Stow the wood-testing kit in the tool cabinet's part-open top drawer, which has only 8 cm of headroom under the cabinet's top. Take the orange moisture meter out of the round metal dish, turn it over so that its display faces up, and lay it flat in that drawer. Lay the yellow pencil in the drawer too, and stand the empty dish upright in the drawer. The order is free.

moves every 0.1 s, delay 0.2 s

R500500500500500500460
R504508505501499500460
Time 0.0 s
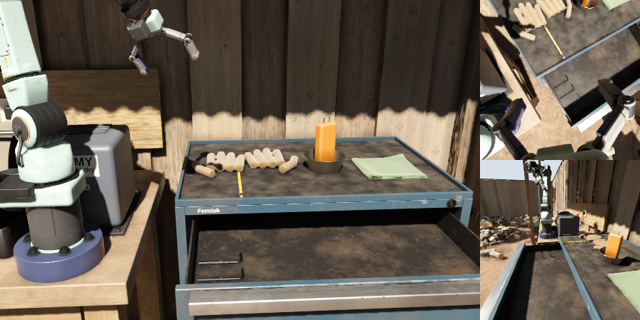C519 R468525452536583543593472475092e393479453

R511520512502498501460
R518534521505496503460
R524543527508493505474
R526548530511490506500
R527550532513489506500
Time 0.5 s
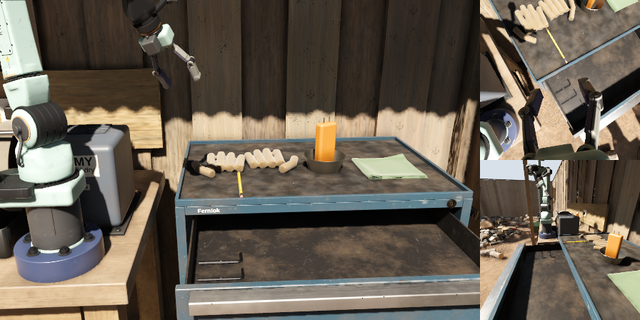C519 R473535458532581549595476478043e399478451

R527551532513489506500
R527551532513489507500
R527550532513489507500
R528550532513489507500e575531476
R528551532513489506500
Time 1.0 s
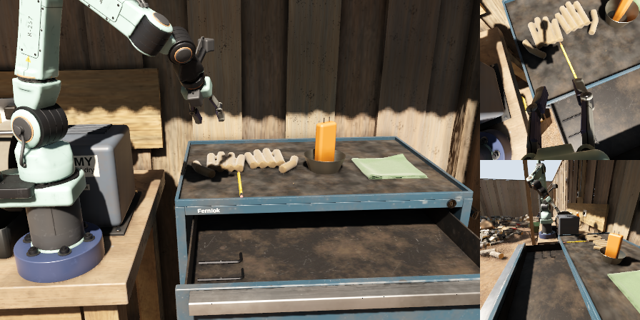C519 R485557472513572568599490491036e428482440

R528551531513490506500
R526548530511491505500
R524543527508494504500
R518531519504497502500
R510517511
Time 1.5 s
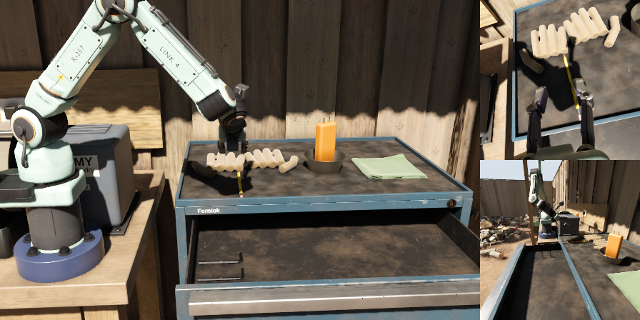C519 R496578486496560580600499505036e457501434

hold
hold
hold
R500502501
R499512505
R499522511
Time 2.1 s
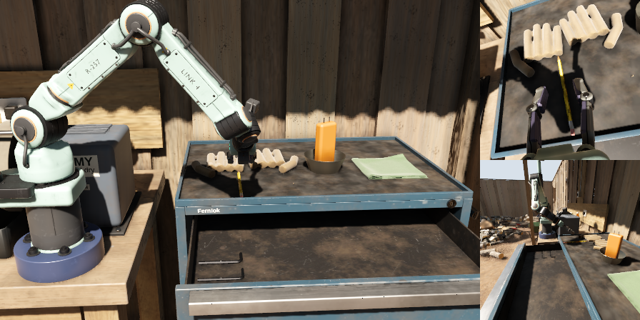C519 R499583489495559581600500506036e461506435

R498528514
R499528514
R499523512
R499519509500500500500
R499517508
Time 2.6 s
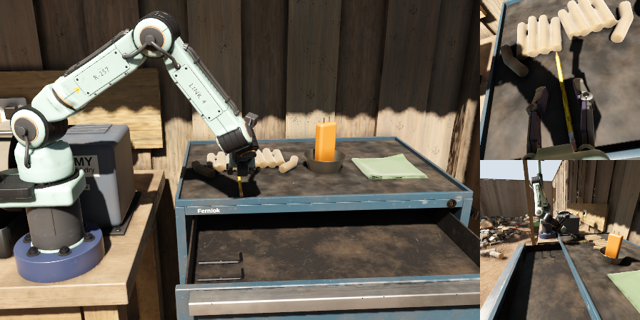C519 R498593494495559581600500506036e466512437

R499516507
R500511505
hold
hold
hold
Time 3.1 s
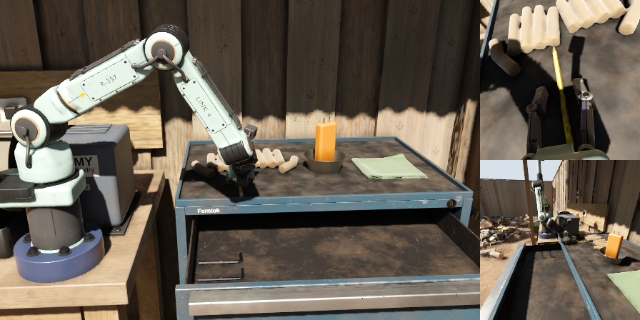C519 R498599496495559581600500506036e469516439

R500500500500500500464
hold
hold
hold
hold
hold
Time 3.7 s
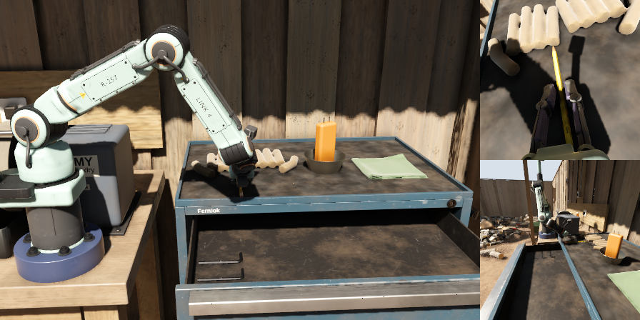C519 R498599496495559581600500506006e469516439

R500498500
R500488500
R500476500500501500500
R503465496500505500500
R508461490500510500500
R514469482500516500500
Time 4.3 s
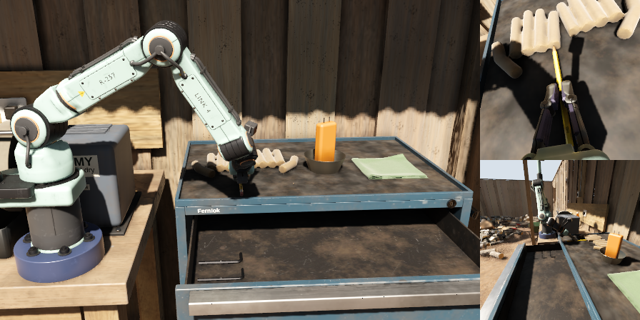C519 R498594496496559581600500505006e466511438

R520481475500520500500
R523493470500522500500
R524499468500523500500
R524502468500523500500
R524502469500523500500
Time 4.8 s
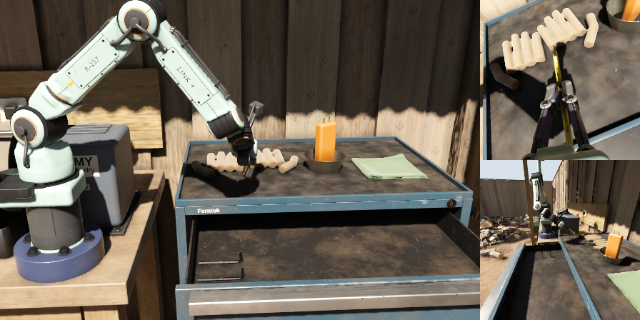C519 R505584487517559579598500479006e459504434

R524503468500523500500
R524503468500523500500
R524503468500523500500
R524504469500523500500
R523508469500523500500
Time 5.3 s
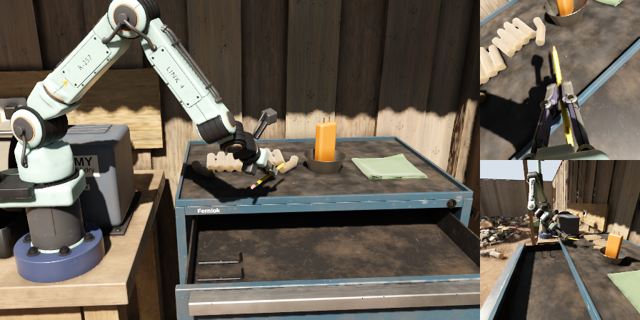C519 R516585473543559569585500447006e458503431

R522512470500523500500
R520518472500523499500
R518523476500523499500
R514530481500523500500
R511535485500522500500
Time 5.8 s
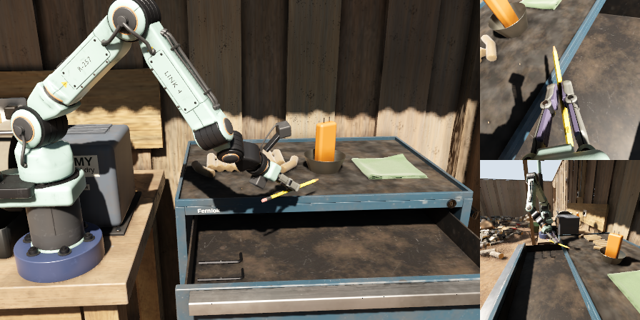C519 R526590460564559550561500421006e460506430

R507543490499520500500
R504550494499518500500
R501552498500512500500
R500548499500506500500
R500532500
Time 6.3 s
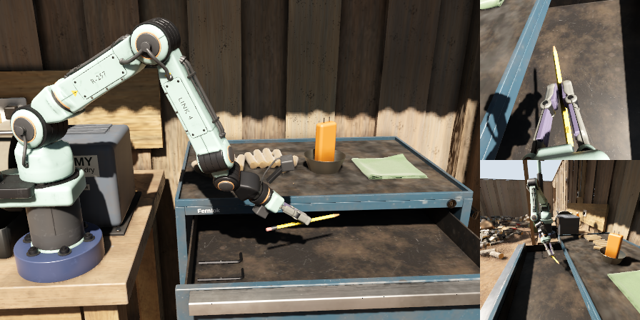C519 R530608455576559528534500406006e469519432

R500516500
hold
hold
hold
R500507500
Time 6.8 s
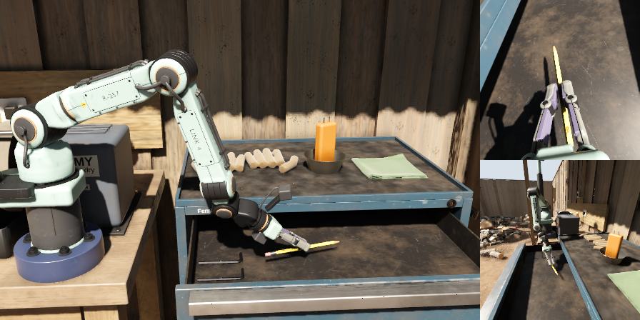C519 R530619455577559526532500405006e472526432

R500514500
R500520500
R499520500
R500514500
hold
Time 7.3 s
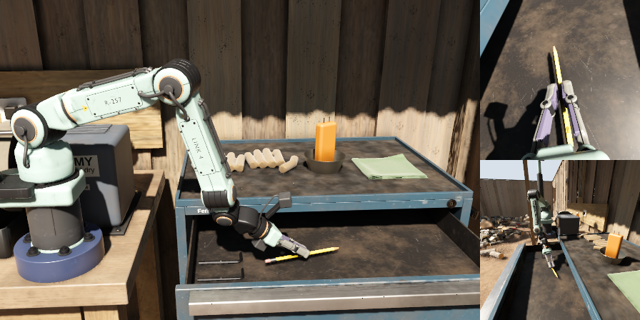C519 R530624455577559526532500405006e474531432

R500502500
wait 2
R500500500500500500540
R500500500500500500540
R500500500500500500540
R500500500500500500540
R500500500500500500540
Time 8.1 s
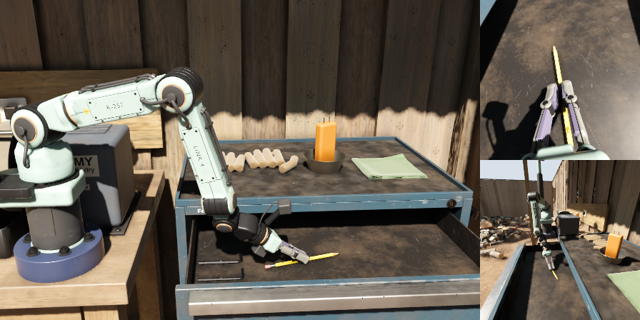C519 R530626455577559526532500405013e474533431

R500500500500500500540
R500500500500500500540
R500500500500500500529
hold
hold
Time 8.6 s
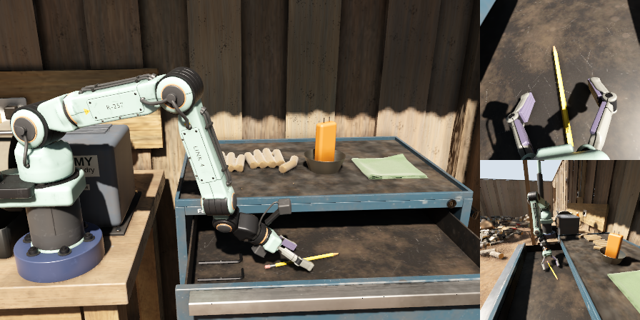C519 R530626455577559526532500405090e474533431

R497491499
R491475497
R486458495
R483445494
R483439495498497499500
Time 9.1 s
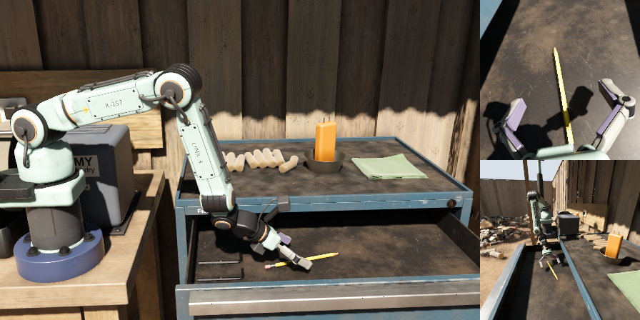C519 R528621454577559526532500405092e472526431

R484435495493491497500
R485434495489487495500
R486434496486485493500
R486434497486484493500
R487433498486484492500
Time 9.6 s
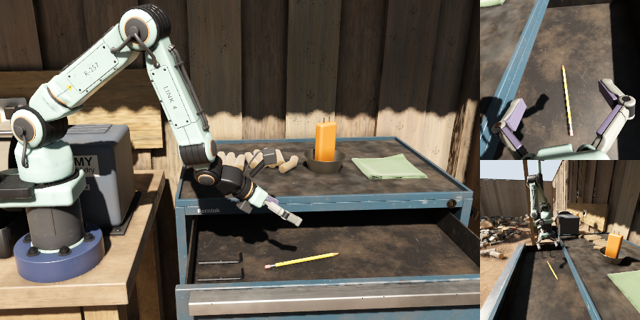C519 R521594452576558528541490409092e456501432

R490435504486484492500
R496438515486485492500
R504450531486485492500
R514466546486485492500
R516482545480481489500e499498513
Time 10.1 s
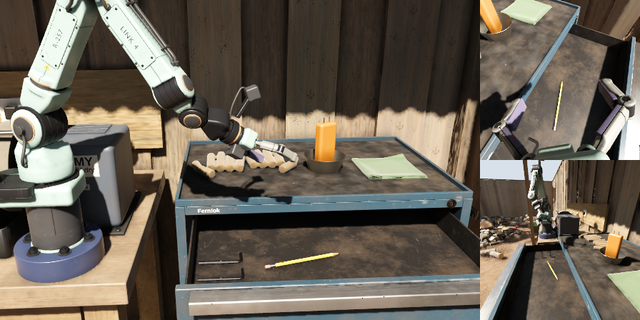C519 R517565454576555534558466426092e436485439

R511492529469475484500e503501507
R505497512459470480500e502501503
R501500503454467478500
R500500500453466477500
R500500500452465477500
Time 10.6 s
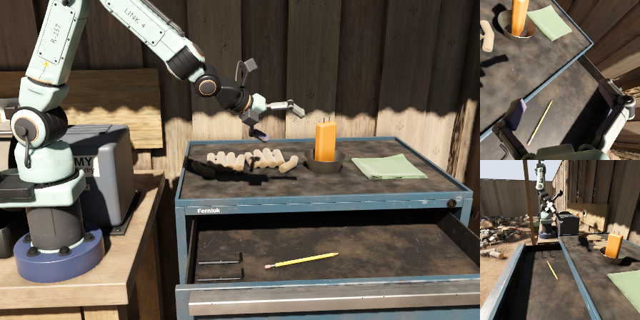C519 R521559468575554537565430472092e436485443

R500500500452465477500
R500500500452466477500
R500500500452466477500
R500500500452466477500
R505501511458469479500
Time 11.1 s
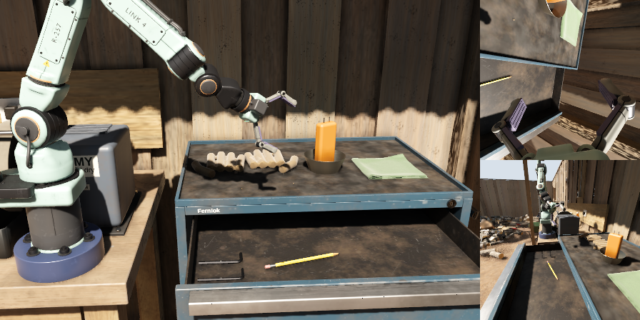C519 R521559467575554537529422556092e436485445

R514503531469475483500
R522505550479481488500
R527505560484484490500e526515517
R528505563486485490500
R528505563487486490500
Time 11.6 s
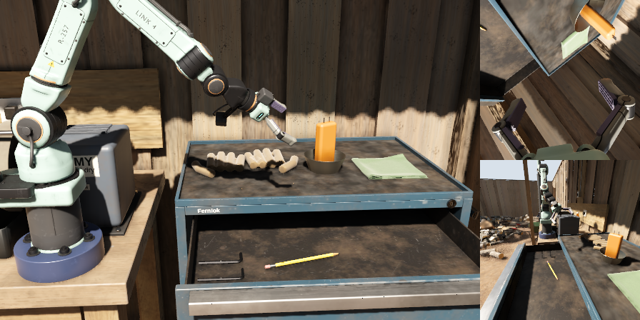C519 R526560479575553540481460590092e442488450

R527505563487486490500
R527505562486486490500
R526505559485487489500
R524505554485488489500
R518504541488490491500
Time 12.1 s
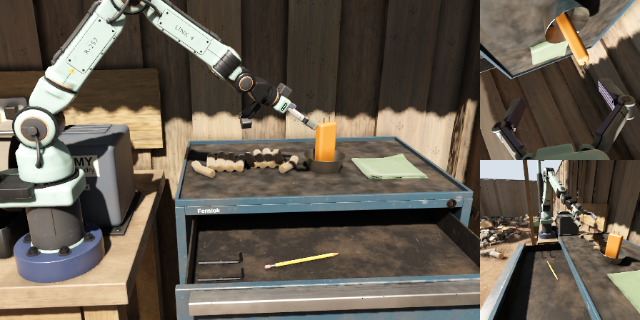C519 R538562507573551545457484589092e453498461

R510502523493494495500
R504500509497498498500
hold
hold
hold
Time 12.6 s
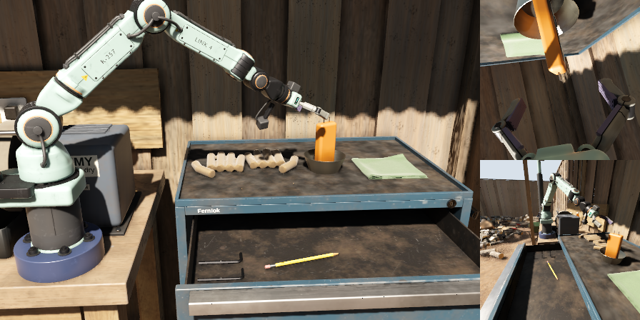C519 R544563520573550546447500585092e457503468

R506510503500500500478
R512519507
R515524509
R514522508
R512519507
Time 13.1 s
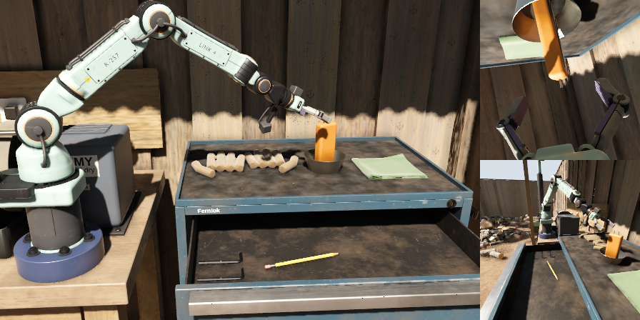C519 R547568522573550546447500585072e460508470

R510517506
R509515506
R509514505
R506510503
R503505501
